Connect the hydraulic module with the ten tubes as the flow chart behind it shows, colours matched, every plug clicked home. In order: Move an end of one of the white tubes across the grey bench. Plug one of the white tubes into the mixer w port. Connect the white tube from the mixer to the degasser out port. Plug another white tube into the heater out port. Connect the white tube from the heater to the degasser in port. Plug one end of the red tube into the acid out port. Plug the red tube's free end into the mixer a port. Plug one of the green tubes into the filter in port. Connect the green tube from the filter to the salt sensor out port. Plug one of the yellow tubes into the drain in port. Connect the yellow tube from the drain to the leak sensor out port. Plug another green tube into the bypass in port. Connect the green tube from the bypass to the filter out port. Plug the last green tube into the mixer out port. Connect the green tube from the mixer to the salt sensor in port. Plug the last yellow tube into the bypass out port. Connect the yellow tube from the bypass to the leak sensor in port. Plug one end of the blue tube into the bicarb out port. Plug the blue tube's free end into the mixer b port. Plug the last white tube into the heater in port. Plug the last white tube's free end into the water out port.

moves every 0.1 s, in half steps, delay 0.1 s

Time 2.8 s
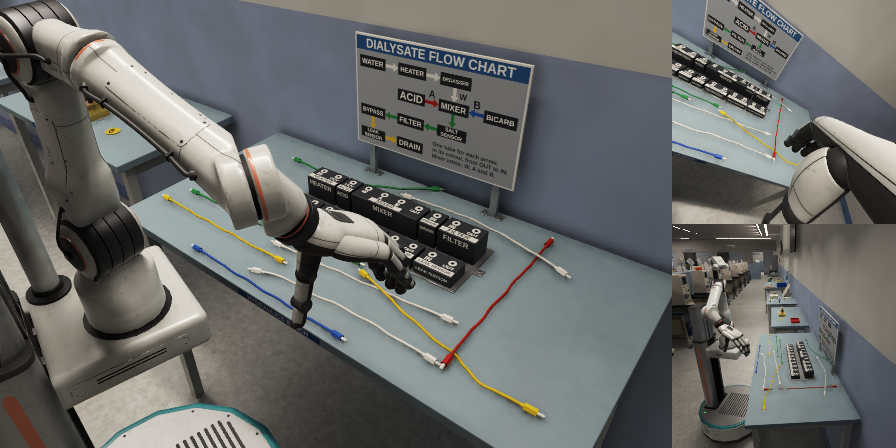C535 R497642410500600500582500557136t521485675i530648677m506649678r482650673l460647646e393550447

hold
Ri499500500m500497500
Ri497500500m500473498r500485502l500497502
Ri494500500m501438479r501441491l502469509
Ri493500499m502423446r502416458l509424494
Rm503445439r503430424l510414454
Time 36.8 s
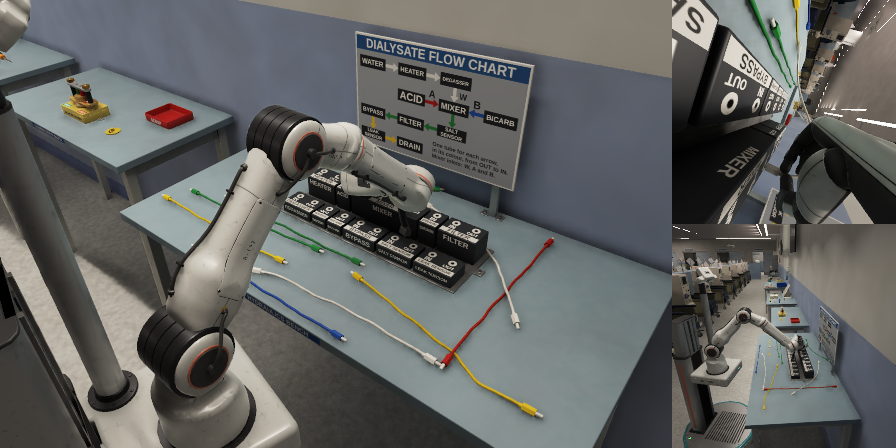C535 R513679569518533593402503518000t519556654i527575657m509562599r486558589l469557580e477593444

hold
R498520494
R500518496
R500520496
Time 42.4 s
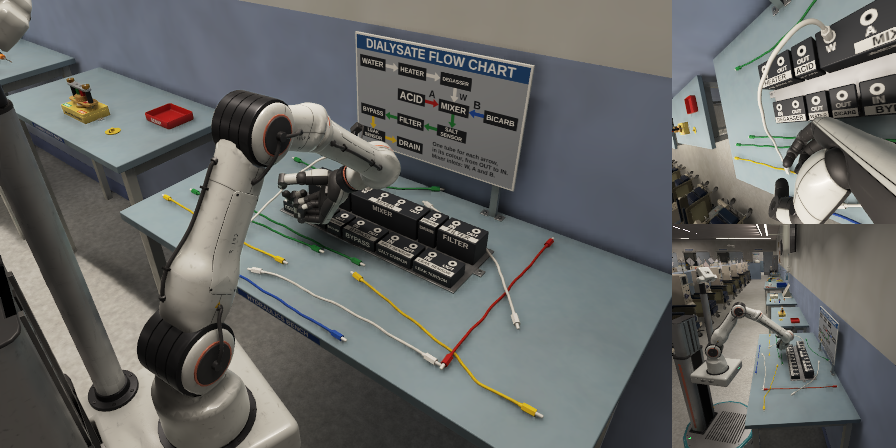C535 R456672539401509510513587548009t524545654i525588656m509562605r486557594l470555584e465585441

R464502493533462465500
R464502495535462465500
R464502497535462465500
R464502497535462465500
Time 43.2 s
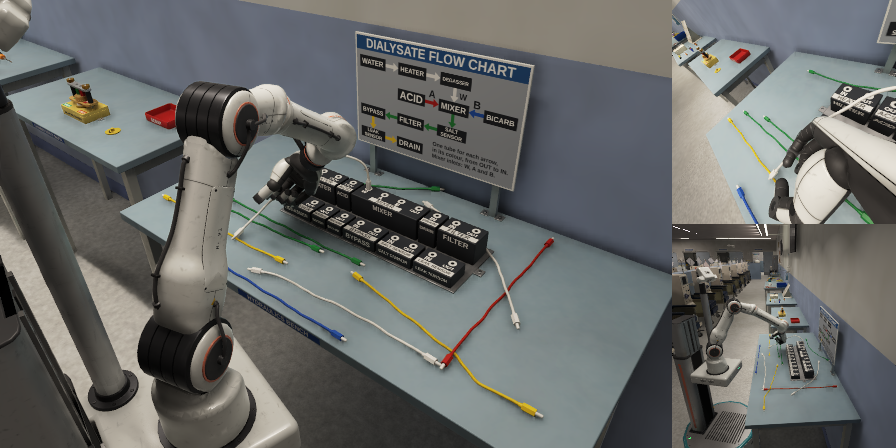C535 R442678537427563474506543590009t524545654i525588656m509562605r486557594l470555584e454579439

R468508501535460467500
R468508501533460465500
R468510501533462465500
R468510501535460467500
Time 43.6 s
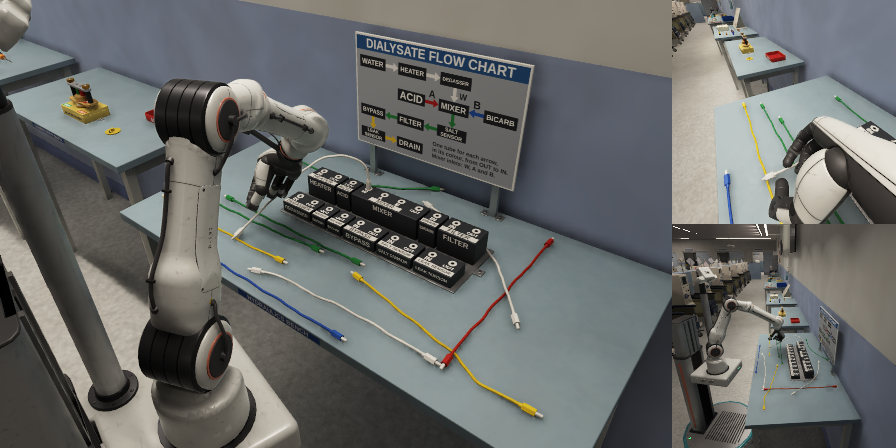C535 R437681538455586475485520597009t524545654i525588656m509562605r486557594l470555584e447576435

R470512503533460467500
R472516503531460465500
R472516503531460465500
R476520505529464469500
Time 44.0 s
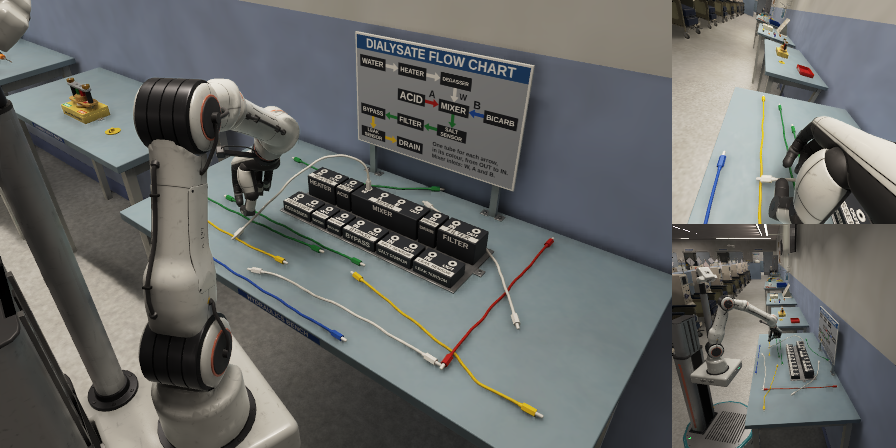C535 R432686540486598488458504590009t524545654i525588656m509562605r486557594l470555584e442574431

R484524506523472477500
R494528506514482484500
R500530504508490490500
R502518502504496496500
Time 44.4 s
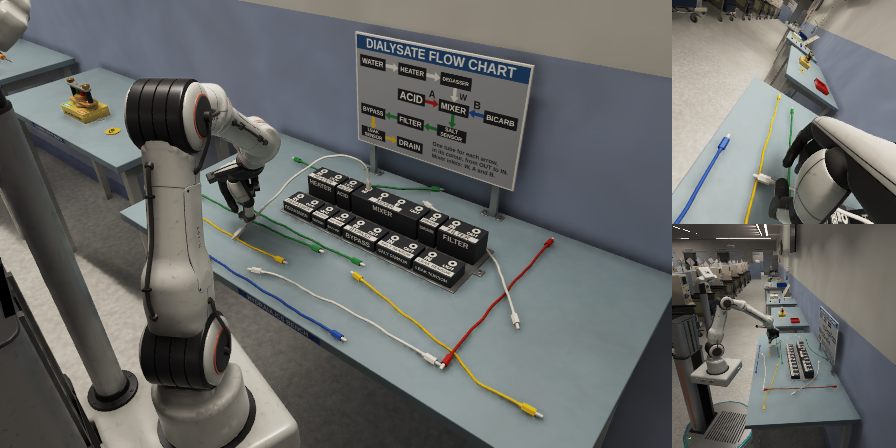C535 R430691542504600502442501581009t524545654i525588656m509562605r486557594l470555584e439573430

R502504500502498500500
hold
hold
R504506500
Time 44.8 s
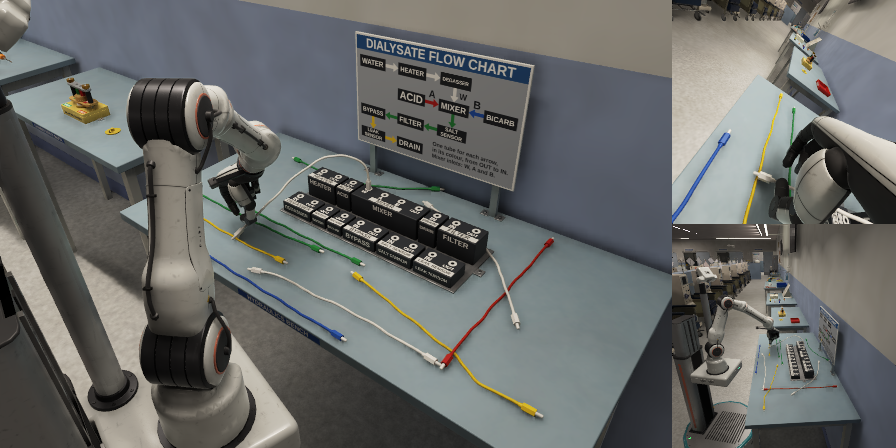C535 R430693543504600503440500580009t524545654i525588656m509562605r486557594l470555584e439574431

R508516502
R510524504
R510524504502500500500
R510520502
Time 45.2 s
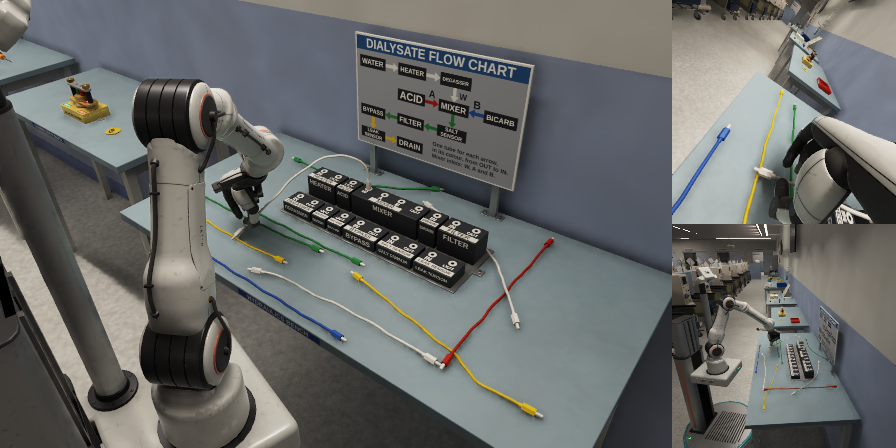C535 R432697544504600503440500580009t524545654i525588656m509562605r486557594l470555584e440575434

R506518500
R504512500
R502506500
hold
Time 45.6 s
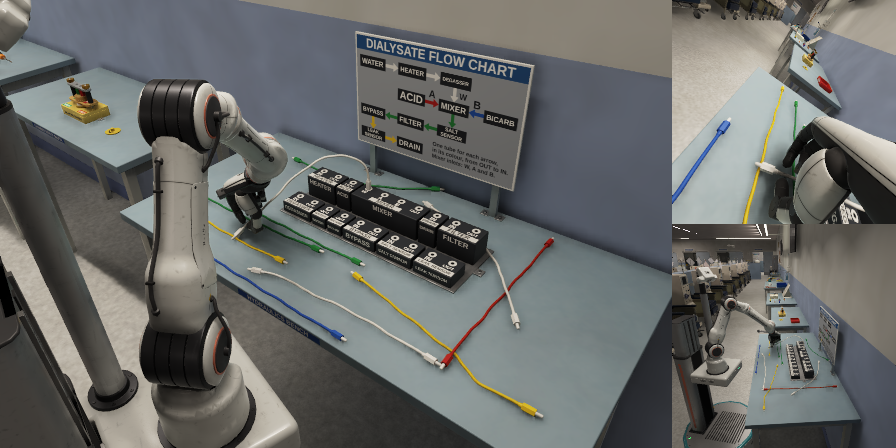C535 R433701545504600504440500580009t524545654i525588656m509562605r486557594l470555584e441576436

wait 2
R502500498t500505500i500495500
R502502496
hold
R500500498t500503500i500495500
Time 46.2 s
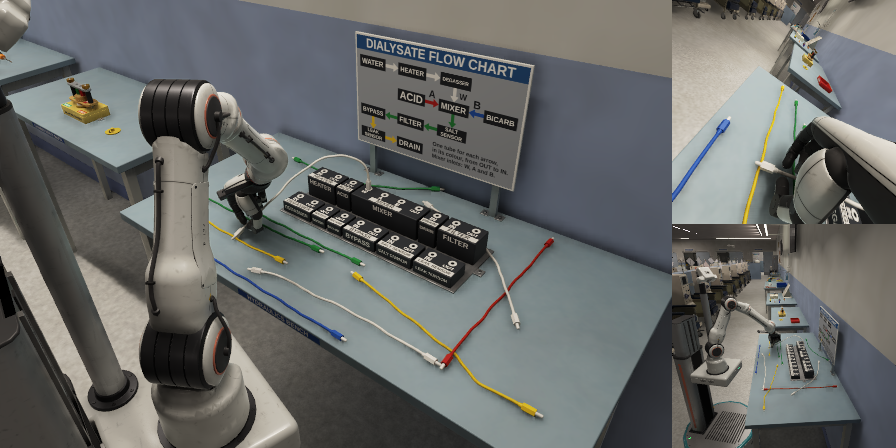C535 R433701545504600504440500580004t524548654i525585657m509561605r486557594l470555584e441576437

Ri501495500
Rt500502500i501495500
Rt500503500i501495500
Rt500504500i500495500
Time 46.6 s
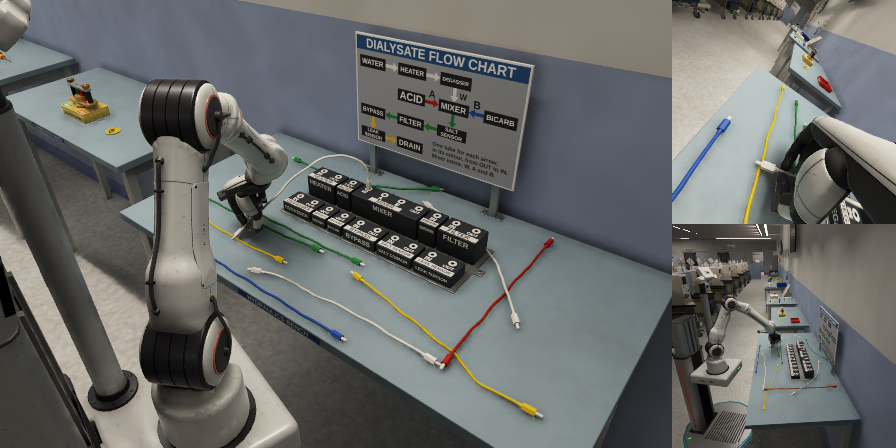C535 R433702545504600504440500580000t524551654i526580657m509561605r486557594l470555584e441576437

Rt500504500i500495500
R500496498t500504500i500494499
R500490498t500505500i501494499
R500482498t501504498i501495497
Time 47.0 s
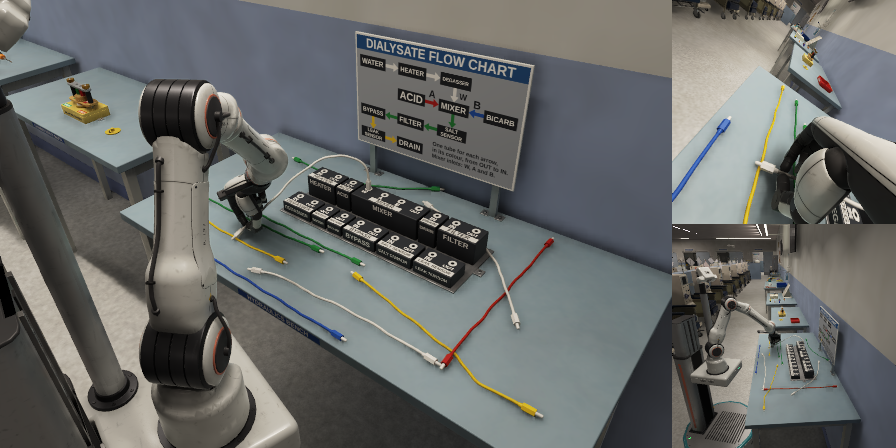C535 R433702545504600504440500580000t524553656i526577658m509561605r486557594l470555584e441576437

R500468498t502512494i503488493m500501497r500501496l500501497
R500458498t503519489i504482488m500500495r500500496l501501496
R500454498t502520489i503481488r500500496
R500462498m500500495r500500496l501501496
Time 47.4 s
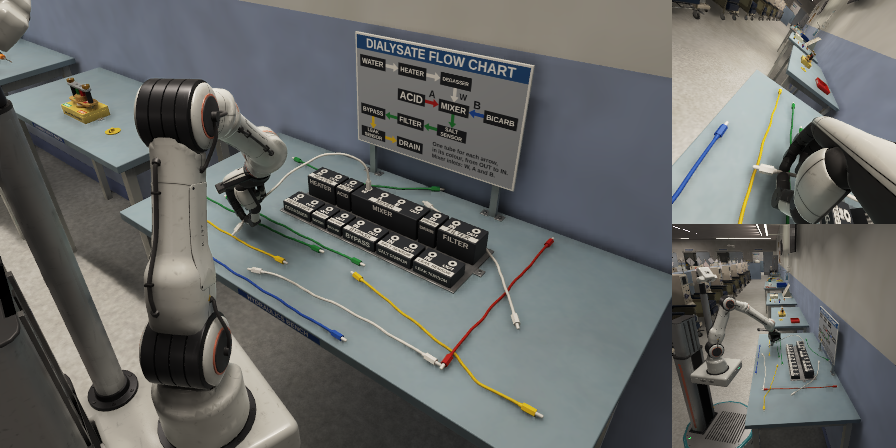C535 R433695545504600504440499580000t525555655i527575657m509562602r486557591l470556582e441575433

R500474498m500500496r500500496
Ri503482489m500500496r500501496l501501497
Rm500500496r500501496l500501497
Rm500500496r500501496l500501497
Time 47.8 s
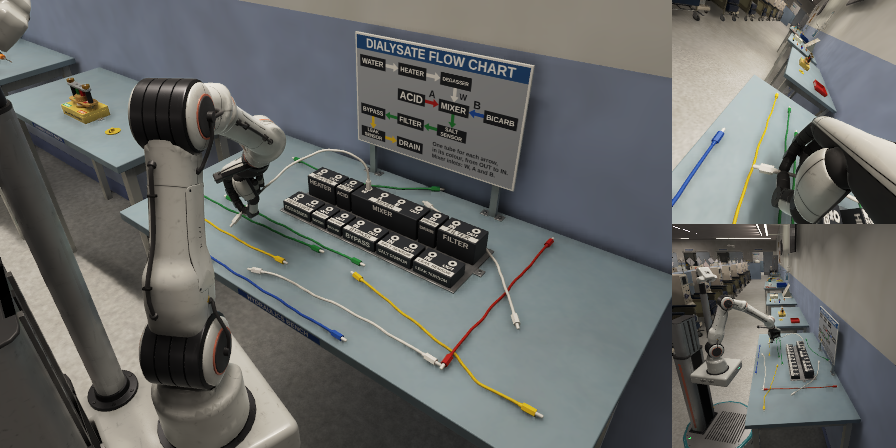C535 R433690544504600504440500580000t525556654i527574657m509562597r486557586l470557578e440574431

Rm500500496r500501496l500501497
Rm500501496r500501497l500501497
R502500498r499501497
Rm500502498r499502498
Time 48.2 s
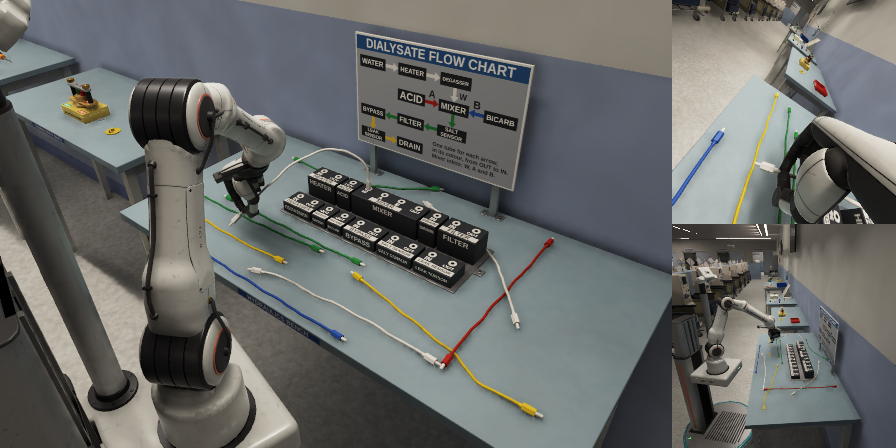C535 R433690545504600504440500580000t525557654i527573656m509562591r486559582l469559574e440574431

R502500498
Rm500501499r500502499
hold
hold
R508492504502504492500
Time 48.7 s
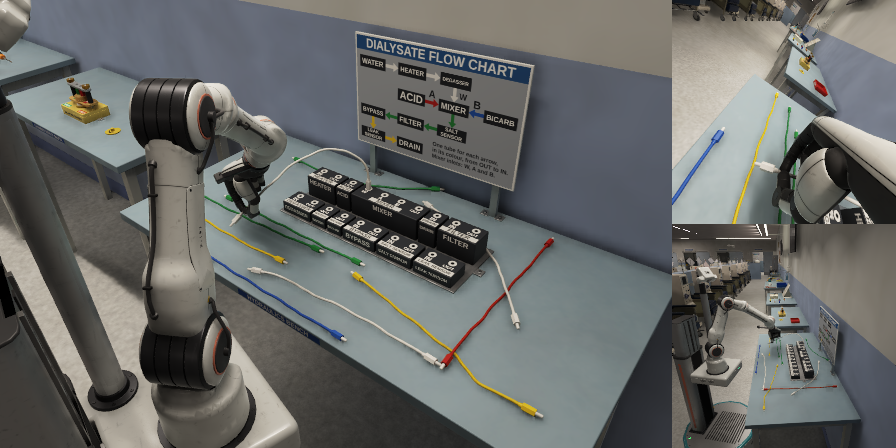C535 R434691545504600504440500580000t525557654i527573656m509564589r486561580l469559573e440574431

R518484510502508484500
R528476517505512476500
R533472521507514472500
R537470523507514470500
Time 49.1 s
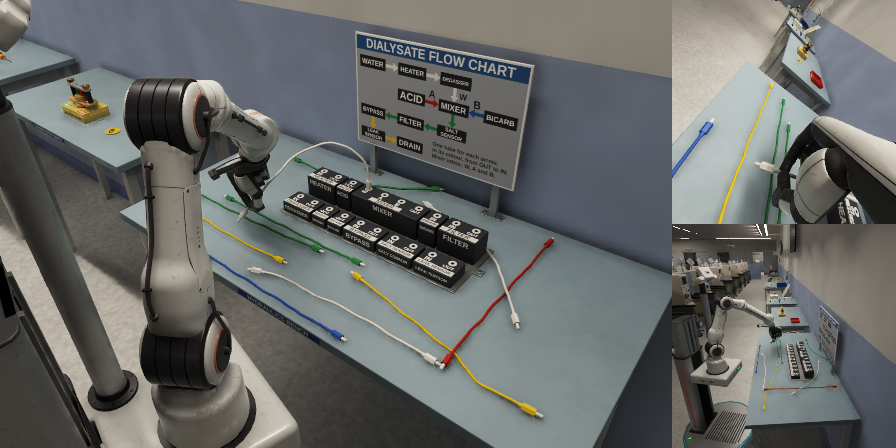C535 R439687548518598505447505584000t525557654i527573656m509564589r486561580l469559573e439573429

R539474521509514470500
R539476521509514470500
R538476519509512472500
R538478519509512472500
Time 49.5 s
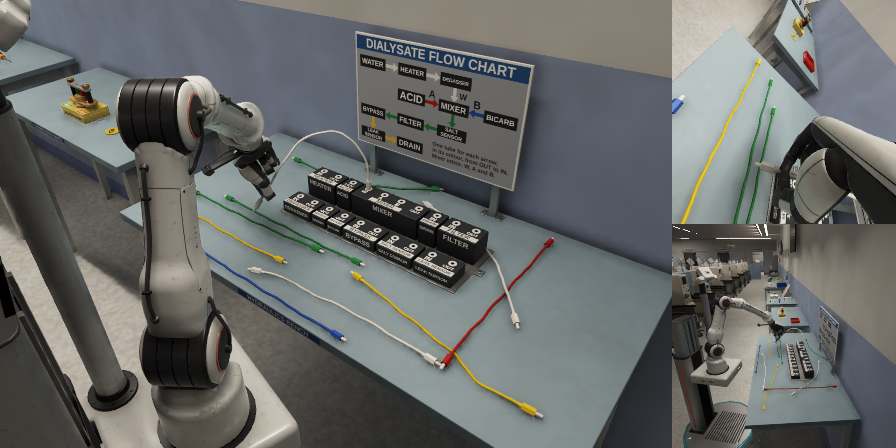C535 R449682553538592507458511590000t525557654i527573656m509564589r486561580l469559573e437572428

R538480517509512472500
R538482517509512472500
R538482517511512472500
R538484517511512472500
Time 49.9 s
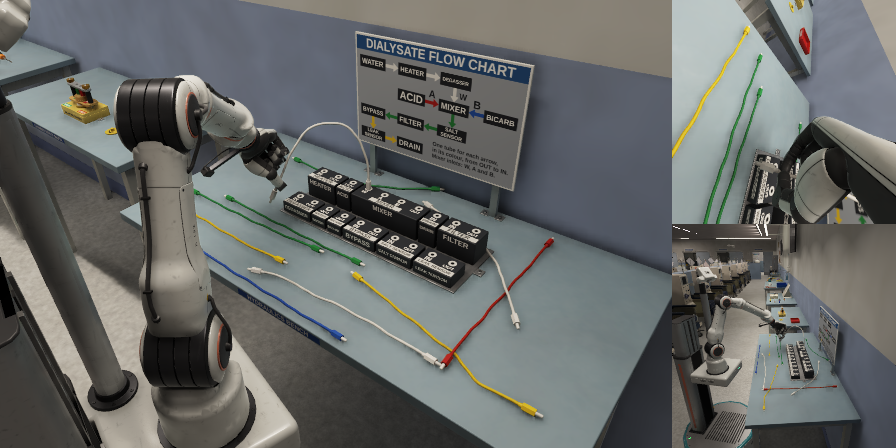C535 R458678557555583508469512594000t525557654i527573656m509564589r486561580l469559573e436573429

R542486515511512470500
R544488515513512468500
R544490517515514466500
R544498517517514466500t502517491
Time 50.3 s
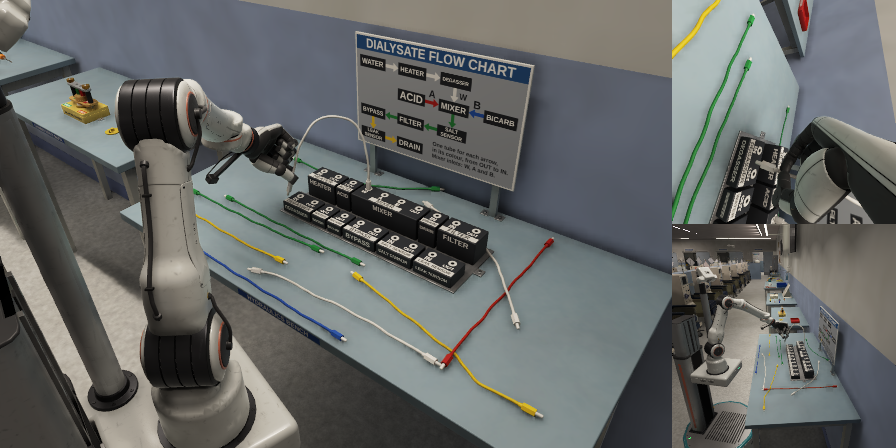C535 R468674561572569508480509598000t525557654i527573656m509564589r486561580l469559573e434574433

R546504515519514464500
R540512511517512466500
R528522509513508474500
R518526504508506484500
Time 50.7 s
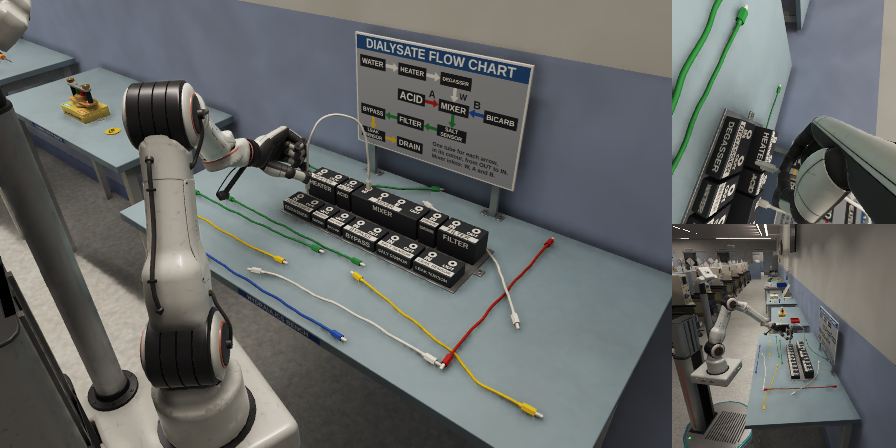C535 R477675565586550508491500600000t525557654i527573656m509564589r486561580l469559573e433578441

R510520498
R502510496
R500502496500500498500
hold
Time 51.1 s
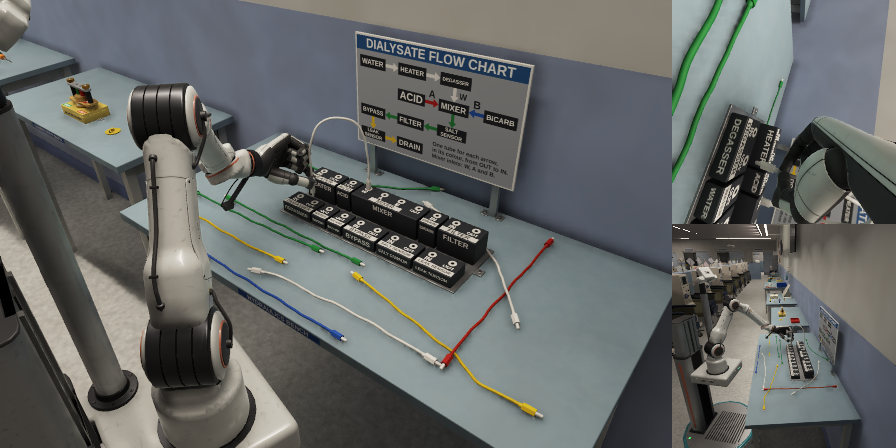C535 R479679565589546507493498600000t525557654i527573656m509564589r486561580l469559573e432581446

hold
R504508500496498500500
R508518500492498502500
R506520498492500502500
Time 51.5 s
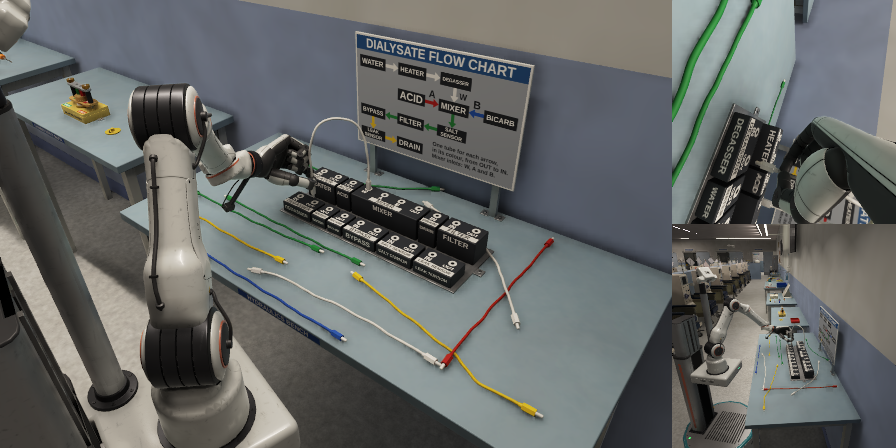C535 R480680565589545507492501600000t525557654i527573656m509564589r486561580l469559573e432582447

R502516498
R500514498
R500514498
hold
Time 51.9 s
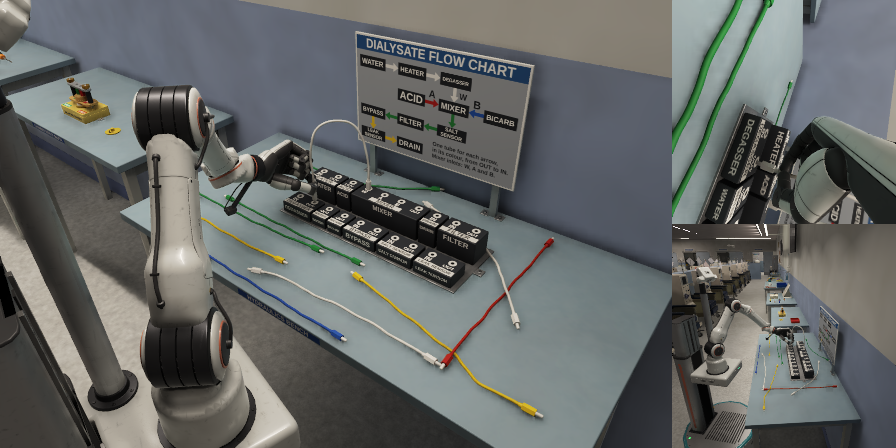C535 R480684565589546505492503600000t525557654i527573656m509564589r486561580l469559573e432583449

hold
hold
R502510496
R502516496
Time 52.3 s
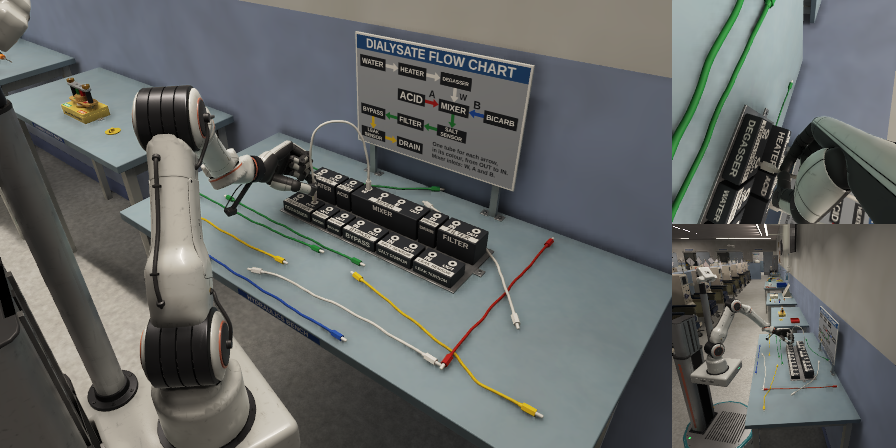C535 R480684565589546506492503600000t525557654i527573656m509564589r486561580l469559573e432583450

R502518496
R500518496
R500524496
R502528496
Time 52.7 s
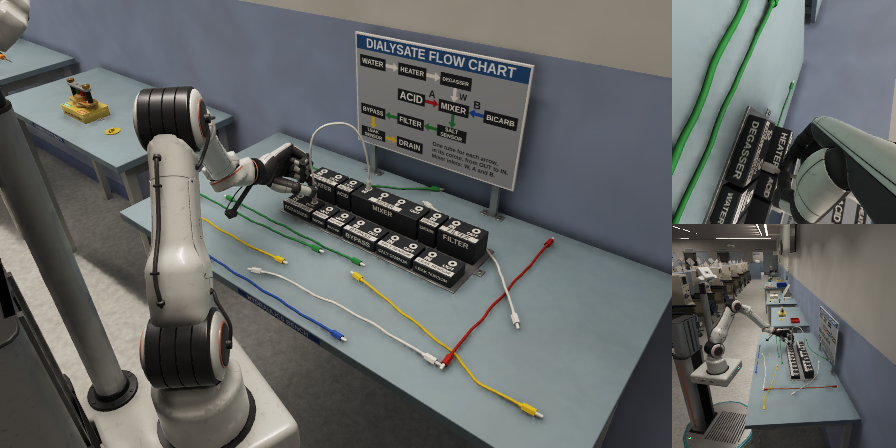C535 R480686566588546506492502600000t525557654i527573656m509564589r486561580l469559573e432584451

R502532494
R502536492i503484491
R502534494t502514494i503487493
R504538494t502511495i502489494m500499502r500500501l501500501
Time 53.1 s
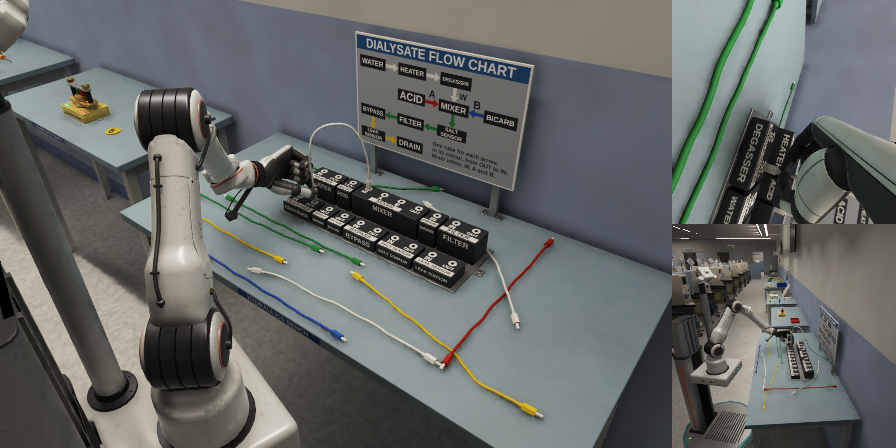C535 R480688566588546506492502600000t524557653i527573656m509564589r486561580l469559573e432585452

Rt502508497i501492496m500499503r500499502l501499502
Ri502491496m500499504r500499503l501499503
R506534492t504510497i502490495r500499503
Rt507510497i502489494m500500502
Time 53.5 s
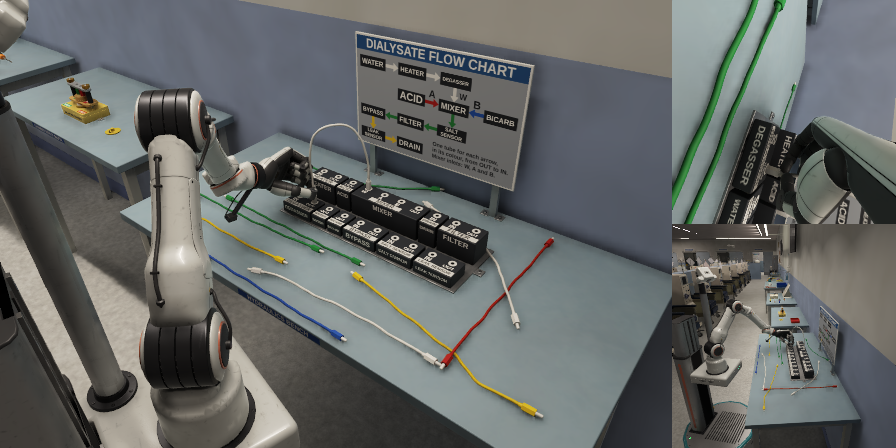C535 R479689566588547506492502600000t518556652i527574657m509563592r486560582l469558575e432586452

R508524492t507508498i501491495m500500502
R508508492t507505500i501494497m500500502r500500501l500499501
R508490492t507504500m500500503r500499502l501499502
R506490494t507505499m500500503l501499502
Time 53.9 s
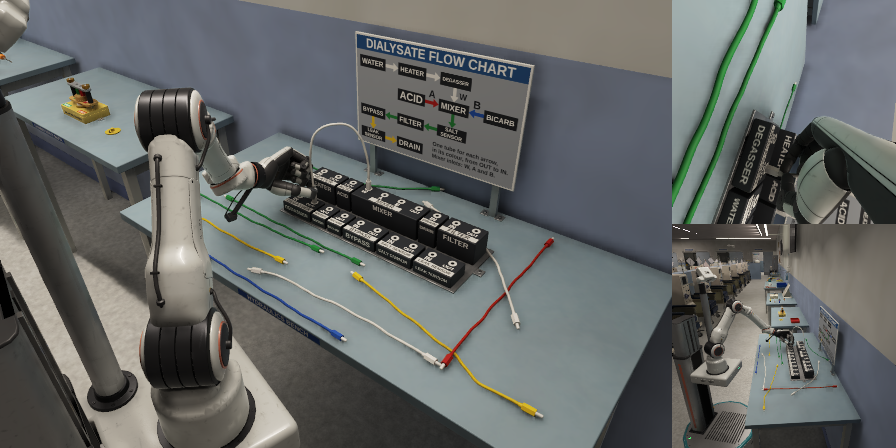C535 R479689566588547506492503600000t518556653i526575657m509563595r486559584l469558576e432585452

R506494494i501493497r500499502
Rt506506498i501493496
Rt506507498i501492496
R500498498500500500500t506508498i502491496r499501500
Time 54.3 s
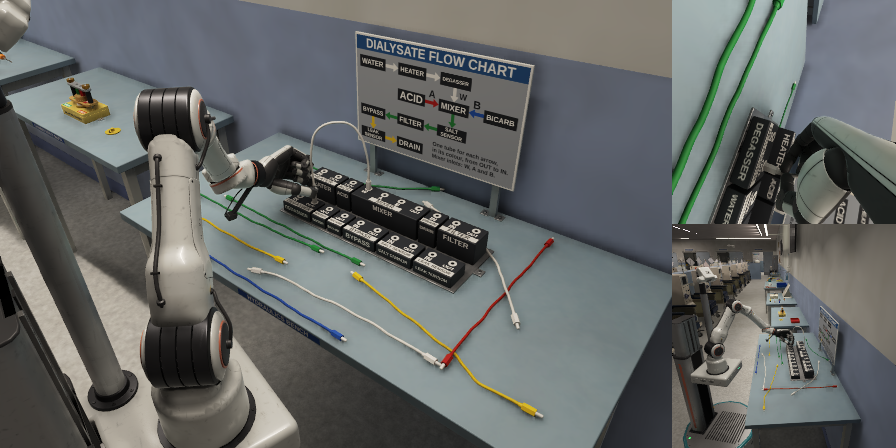C535 R480688565588546506492503600000t519556653i526574657m509562597r486558586l470557578e432585451

Ri502491495m500500499r499501499
Rt506509497i502490495
Ri501490494r500500499l500500499
R500498498t507510496m500500499r500500499
Ri502489493r500500498l500501499
Rt507511496i503488493m500500499
